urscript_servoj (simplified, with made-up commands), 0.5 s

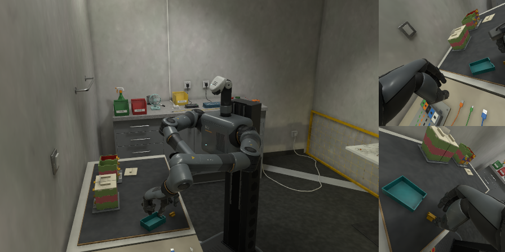R joints 99 6 -92 75 94 -102 167, 507 121 904, -2 10 -100, 16 -98 -10, 26, tips 17 26 123, 25 68 125, 6 68 124, -13 40 66. L joints 72 61 -52 59 116 -73 -50, 702 306 1029, 3 -11 -99, -51 86 -11, 18, tips 17 -29 123, 25 -64 125, 6 -64 125, -13 -40 67. Torso joints 621. Base. Camera 1182 1184 1681, -57 -77 -29, -80 60 -1
right: servoj([1.7286, 0.0970, -1.6005, 1.3023, 1.6405, -1.7865, 2.9118])
right: rq_move(186)
right: set_thumb([0.017, 0.026, 0.123])
right: set_index([0.025, 0.068, 0.125])
right: set_middle([0.006, 0.068, 0.124])
right: set_ring([-0.013, 0.040, 0.066])
left: servoj([1.2529, 1.0674, -0.9036, 1.0242, 2.0264, -1.2808, -0.8658])
left: rq_move(206)
left: set_thumb([0.017, -0.029, 0.123])
left: set_index([0.025, -0.064, 0.125])
left: set_middle([0.006, -0.064, 0.125])
left: set_ring([-0.013, -0.040, 0.067])
set_torso([0.621])
set_base([0.000, 0.000, 0.0000])

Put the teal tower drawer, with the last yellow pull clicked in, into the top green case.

right: servoj([1.7276, 0.1011, -1.6002, 1.3055, 1.6399, -1.7855, 2.9112])
right: set_index([0.025, 0.068, 0.124])
right: set_ring([-0.013, 0.041, 0.066])
left: servoj([1.2557, 1.0642, -0.9048, 1.0244, 2.0231, -1.2808, -0.8616])
left: rq_move(205)
left: set_middle([0.006, -0.065, 0.124])
set_base([0.000, 0.000, -0.0025])
